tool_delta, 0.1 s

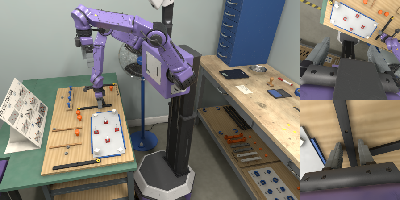R -343 968 1416, 0 100 0, -23 0 97, 38. L -291 472 1072, 0 100 0, -44 0 90, 94. Base. Camera 1001, 1 54 84, 100 -2 0

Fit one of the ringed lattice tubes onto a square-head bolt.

R500500501500501499462 L500500500 B500500500
